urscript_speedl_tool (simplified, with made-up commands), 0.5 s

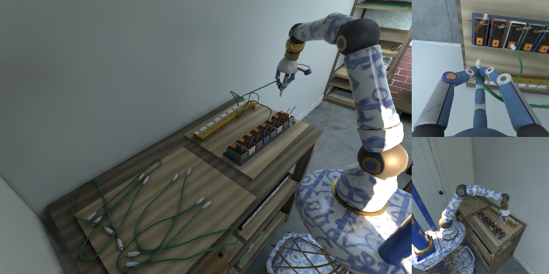R 349 489 978, -5 99 15, -95 0 -32, 0, tips 0 -13 148, 7 3 148, -4 1 148. Base. Camera 1537, -2 63 78, 100 3 0

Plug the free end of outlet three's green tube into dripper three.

speedl(in_tool([0.022, -0.025, 0.113, -0.01, 0.03, 0.09]), a=5)
rq_move(243)
set_thumb([0.000, 0.000, 0.000])
set_index([0.000, 0.000, 0.000])
set_middle([0.000, 0.000, 0.000])
set_base([0.000, 0.000, 0.000])
